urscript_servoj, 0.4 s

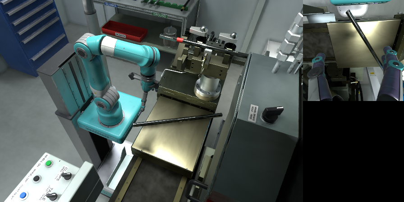R joints -1 -12 103 -34 108 -124, 293 4 237, 0 0 -100, 0 100 0, 106, tips 0 -63 122, 10 62 123, -10 62 123. Torso joints 532. Camera 565 -558 949, -27 59 -76, 91 41 -1
servoj([-0.0169, -0.2130, 1.8008, -0.6018, 1.8853, -2.1563])
rq_move(0)
set_thumb([0.000, -0.063, 0.122])
set_index([0.010, 0.062, 0.123])
set_middle([-0.010, 0.062, 0.123])
set_torso([0.532])

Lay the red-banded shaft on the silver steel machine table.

servoj([-0.0146, -0.1988, 1.7504, -0.5857, 1.9219, -2.1676])
rq_move(38)
set_thumb([0.000, -0.051, 0.122])
set_index([0.010, 0.050, 0.123])
set_middle([-0.010, 0.050, 0.123])
